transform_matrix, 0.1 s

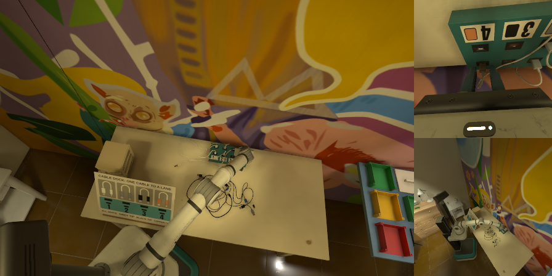R 900 19 804, 49 26 -84, -49 87 -2, 25. Base. Camera 173 -166 2194, 41 26 -87, 62 -78 6
matrix: -0.721 -0.493 0.486 0.900 -0.422 0.870 0.257 0.019 -0.550 -0.020 -0.835 0.804; gripper: 0.025
base: 0.000 0.000 0.000

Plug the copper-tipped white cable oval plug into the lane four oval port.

matrix: -0.739 -0.478 0.474 0.884 -0.408 0.878 0.250 0.014 -0.536 -0.009 -0.844 0.834
